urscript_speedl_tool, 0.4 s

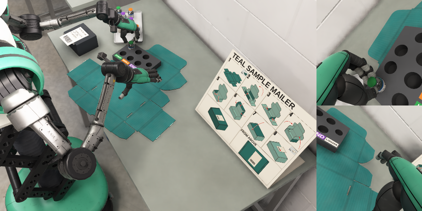R -87 1009 860, 0 100 0, 76 0 65, 96, tips 15 -36 106, 21 130 107, 4 130 108, -12 131 104, -30 123 86. L -138 1064 1194, -1 100 1, -94 0 -34, 13, tips 16 -33 124, 24 -63 125, 6 -59 125, -10 -43 56, -22 -42 51. Base. Camera 1947, -1 79 61, 100 1 0

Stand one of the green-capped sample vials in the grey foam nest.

speedl(in_tool([0.000, 0.000, 0.000, 0.00, 0.00, 0.00]), a=5) # right
rq_move(0) # right
set_thumb([0.000, 0.000, 0.000]) # right
set_index([0.000, 0.000, 0.000]) # right
set_middle([0.000, 0.000, 0.000]) # right
set_ring([0.000, 0.000, 0.000]) # right
set_little([0.000, 0.000, 0.000]) # right
speedl(in_tool([0.000, 0.000, 0.000, 0.00, 0.00, 0.00]), a=5) # left
rq_move(198) # left
set_thumb([-0.002, 0.017, 0.002]) # left
set_index([0.000, -0.014, 0.001]) # left
set_middle([0.000, -0.011, -0.001]) # left
set_ring([0.000, 0.000, 0.000]) # left
set_little([0.000, 0.000, 0.000]) # left
set_base([0.000, 0.000, 0.000])
